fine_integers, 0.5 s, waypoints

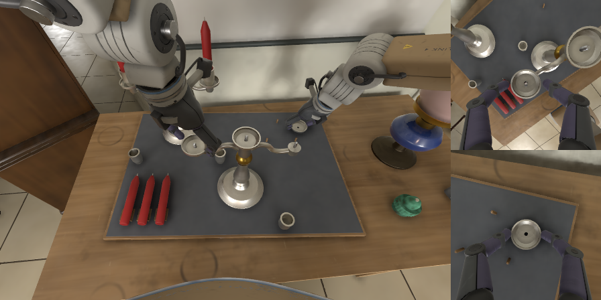R 561 -246 30, 37 7 -93, 19 -98 0, 51, tips 0 -34 146, 0 34 147. L 353 56 208, 17 -12 -98, -56 -83 0, 59, tips 0 38 146, 0 -37 147. Base. Head -1 54. Camera 100 -2 530, 59 -1 -81, -1 -100 0
56141,-24615,3020,-30386,-2867,-5891,5109,0,-3360,14645,0,3409,14691,35329,5572,20827,29296,-8999,3123,5862,0,3798,14637,0,-3723,14676,0,0,0,-124,9374

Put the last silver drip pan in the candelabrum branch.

56079,-24590,3231,-30384,-2867,-5890,3401,0,-2324,14404,0,1970,14365,35172,5684,20806,29297,-9000,3123,6462,0,4098,14637,0,-4023,14676,0,4,0,-118,9375
